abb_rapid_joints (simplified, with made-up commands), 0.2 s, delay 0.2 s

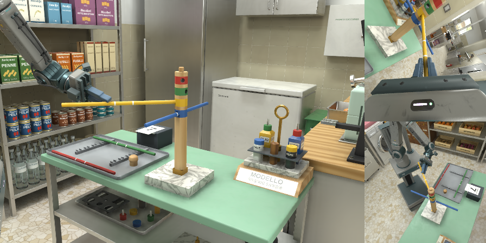R joints -43 10 -5 133 98 -71 77, 477 60 281, 65 -68 -32, -12 -52 85, 11. Torso joints 512. Base. Camera 261 -908 482, 42 87 -26, 90 -43 2
MoveAbsJ [-43.1,10.0,-5.4,132.8,97.9,-70.8,76.7], v10, fine, tool0;
g_MoveTo 11.0;
Set_torso [511.9];
Set_base [0.0,0.0,0.0];

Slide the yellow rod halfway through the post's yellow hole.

MoveAbsJ [-42.7,10.3,-5.6,132.5,97.5,-70.4,76.6], v10, fine, tool0;
g_MoveTo 8.2;
